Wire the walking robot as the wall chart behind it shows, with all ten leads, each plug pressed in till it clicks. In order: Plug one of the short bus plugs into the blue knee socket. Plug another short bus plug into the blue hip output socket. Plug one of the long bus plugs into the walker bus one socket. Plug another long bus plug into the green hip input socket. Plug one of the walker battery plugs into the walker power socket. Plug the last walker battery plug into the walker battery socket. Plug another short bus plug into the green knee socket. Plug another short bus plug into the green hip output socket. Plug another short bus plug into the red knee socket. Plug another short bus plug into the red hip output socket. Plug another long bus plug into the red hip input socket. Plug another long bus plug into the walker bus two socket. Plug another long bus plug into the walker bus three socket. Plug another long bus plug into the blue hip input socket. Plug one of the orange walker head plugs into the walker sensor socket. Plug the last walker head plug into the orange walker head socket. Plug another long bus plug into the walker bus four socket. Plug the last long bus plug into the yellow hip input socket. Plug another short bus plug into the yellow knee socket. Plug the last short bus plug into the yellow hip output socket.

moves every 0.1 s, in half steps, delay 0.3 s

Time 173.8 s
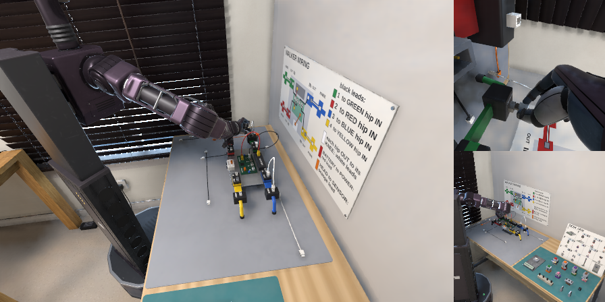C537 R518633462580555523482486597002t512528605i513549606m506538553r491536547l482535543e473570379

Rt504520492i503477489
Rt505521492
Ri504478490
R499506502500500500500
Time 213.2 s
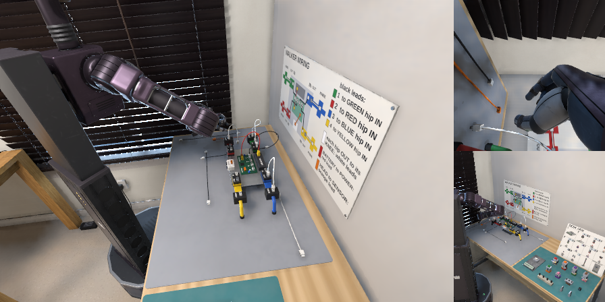C537 R488636483576565502520473594015t512520604i512559605m505536562r492534555l482533549e473583402

R534522541478532518500
R530520533480532518500
R521514517480530518500
R511510501480530518500
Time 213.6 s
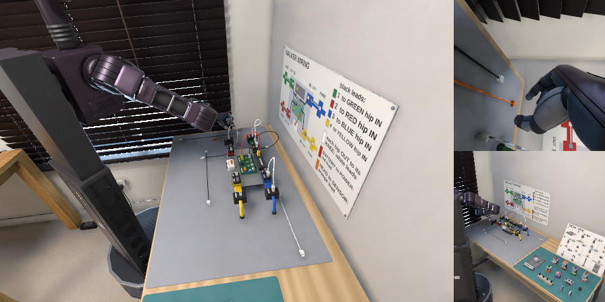C537 R495642491565572476543491590016t512520604i512559605m505537562r492534555l482533550e470586417

R504504491483526515500e502476545
R500502485485524512500e519442549
R501500481485524512500e522432550
R504502476483526515500e512444546
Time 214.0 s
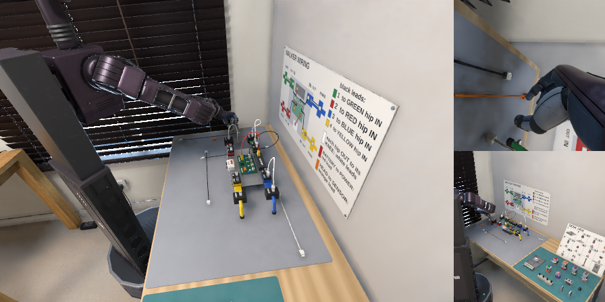C537 R499645493546574452563511577016t512520604i512559605m505537562r492534555l483533550e466585433

R503506474483526515500e502464539
R502512475487520512500e497482526
R502518475492514508500e496492516
R501520481e498498507
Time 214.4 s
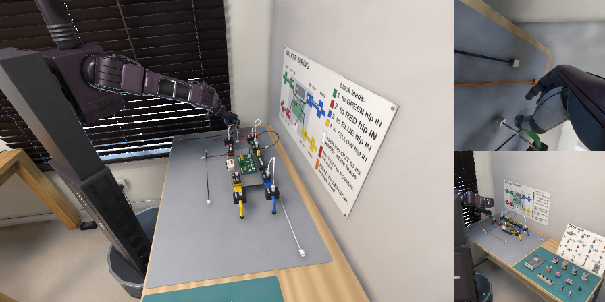C537 R499646489532572439572523565016t512520604i512559605m505537562r492534555l483533550e469576440

R501514487498502501500e499500502
R500506494
hold
hold
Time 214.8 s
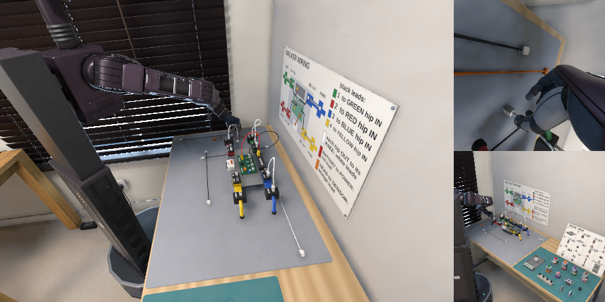C537 R500650484524570432576530558016t512520604i512559605m505537562r492534555l483533550e469573444

R497504497
R499510490e500500500
R502516485498498499500e499498502
R504518482e498502501
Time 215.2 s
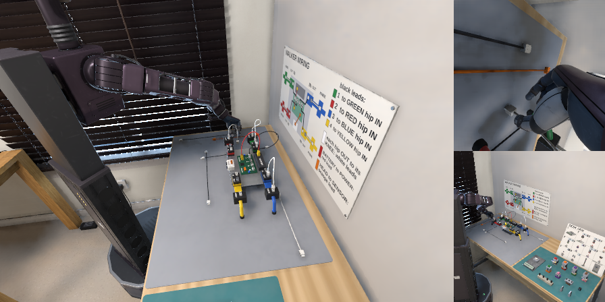C537 R500650484524569432576531557016t512520604i512559605m505537562r492534555l483533550e469573444

R502520483498498499500e499508496
R502516483
R501512487
R500508492
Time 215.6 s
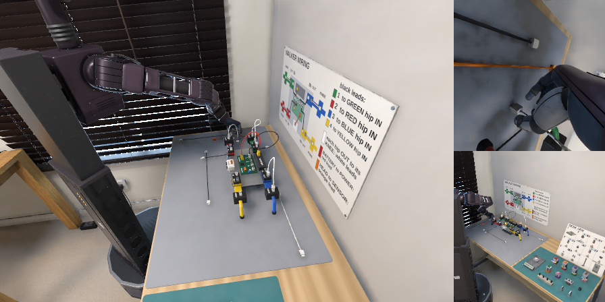C537 R501654481524568431576531558016t512520604i512559605m505537562r492534555l483533550e468574444

R498504494
hold
hold
hold
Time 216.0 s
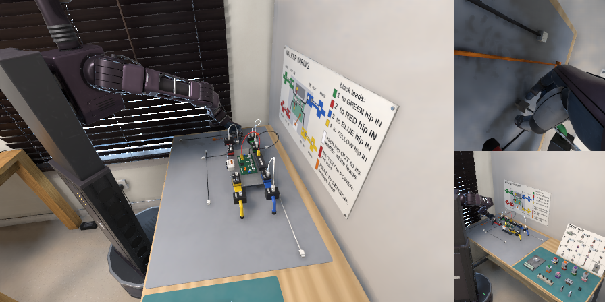C537 R501657479525568431576531558016t512520604i512559605m505537562r492534555l483533550e468575443

R498498501t500505500i500495500
hold
Ri500495500
Rt500504500i500495500
Ri500495500
Rt500504500i501495500
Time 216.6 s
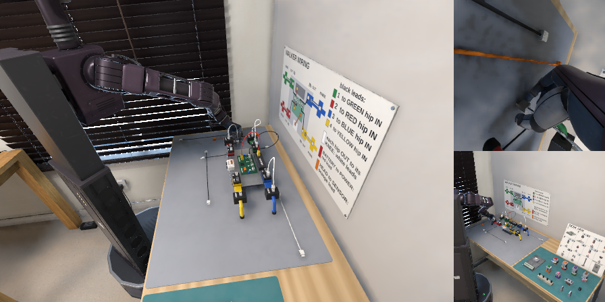C537 R501657479525568431575531558010t512523604i513556605m505537562r492534555l483533550e468575443

Rt500504500
Rt501504499i501495499
Rt502512496i502487495m500500498r500500498l500500498
Rt502519492i503480491m500500497
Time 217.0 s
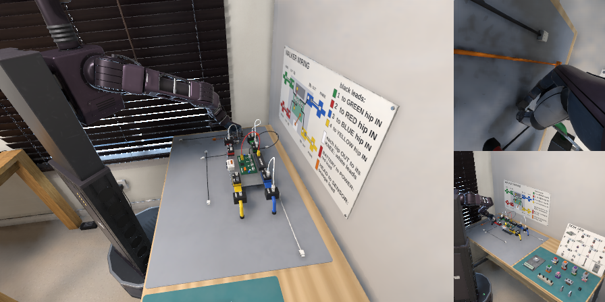C537 R501657479525568431575531558005t512526605i513551606m505537562r492534555l483533550e468575443

Rt502519492r500500497l500500498
Rt503519492i501480491m500500497l500500498
Rt507517493r500500498
Rt507516494i497483492m500500497r500500498l500500498
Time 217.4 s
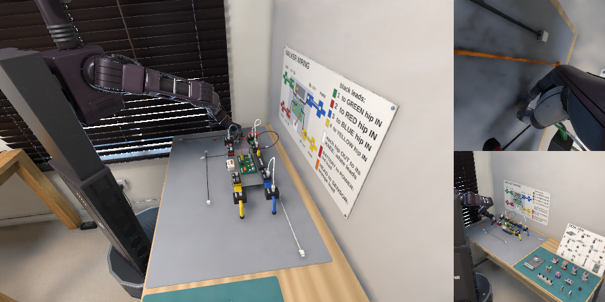C537 R501657479525568431575531558002t512528604i516549605m505537560r492534554l482533549e468575443

Rr500500498
hold
Rt507519493m500500498r500500498l500500499
Rt507515495i503485494m500500499r500500499
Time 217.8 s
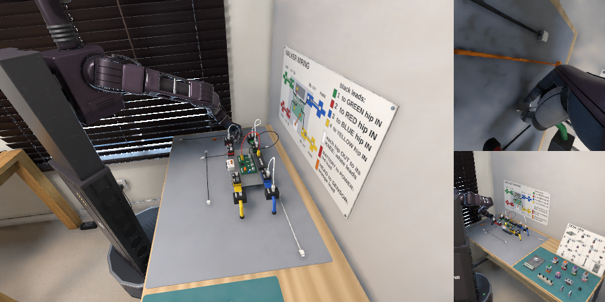C537 R501657479525568431575531558001t508529603i513548605m505537557r492534551l482533546e468575443

Rt506504499i501497498m500500502r500500502l500500501
Rt505493501i499508500m500500506r500501504
Rt504491501i498510500r500501504l500499505
Rt502491501i498510501m500500504r500500503
Rt500495500i499505500
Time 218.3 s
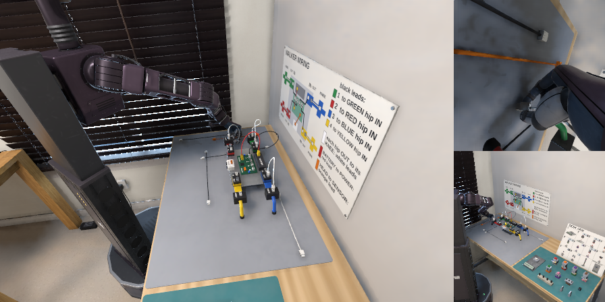C537 R501657479525568431575531558001t509529603i515549605m505537556r492533550l482533545e468575443

Ri500501500r500500502
Rm500500501
hold
hold
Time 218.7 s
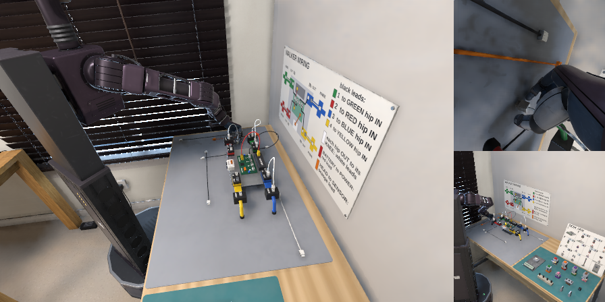C537 R501657479525568431575531558016t513519604i512560605m505537562r492534554l482532550e468575443

R498498499498500492500t500501500
R498500499496502486500
R494500502494502477500
R494500502492502471500
R494500502493502473500
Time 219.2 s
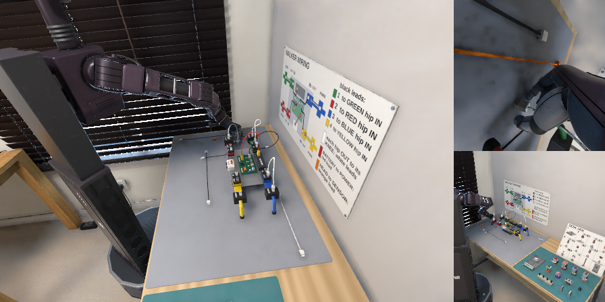C537 R501657478527566430577528557015t513520604i513559605m505537562r492534556l482532550e467576444

R496500501495502481500
R496500501497502490500
hold
hold
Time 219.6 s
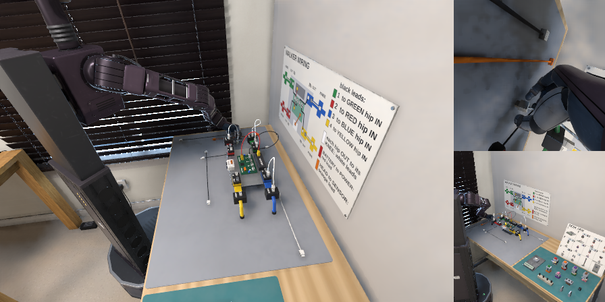C537 R501657479536558427582518555015t513520604i513559605m505537562r492534556l482532550e463579447

hold
Rt500504500i500495500
hold
Ri500495500
Rt500503500i500495500
Rt500503500i500495500
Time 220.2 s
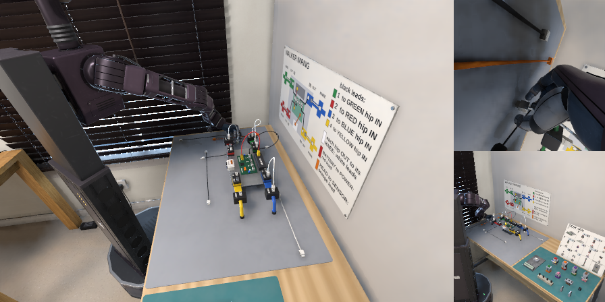C537 R501657479537557426582516554012t513522604i513557605m505537562r492534556l482532550e461580449

Rt500503500i501495500
Rt500503500i501495500
Rt500503500
Rt500506498i501493497m500500499r500500499l501500499
